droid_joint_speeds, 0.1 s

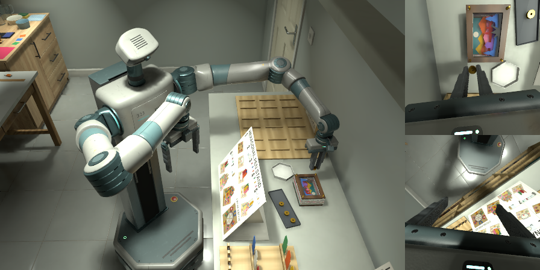R joints 113 22 -82 132 -63 88 -69, 359 -44 337, 0 0 -100, 0 100 0, 128. L joints 97 54 -114 76 99 -73 164, 662 493 98, -1 0 -100, -59 -81 1, 20. Torso joints 737. Base. Camera 1036 -586 1227, -54 52 -67, 71 71 -3

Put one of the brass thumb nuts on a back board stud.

[0.00, 0.00, 0.00, 0.00, 0.00, 0.00, 0.00, 0.00, 0.00, 0.00, 0.00, 0.00, 0.00, 0.00, 0.00, 0.86, 0.000, 0.000, 0.000, 0.00]
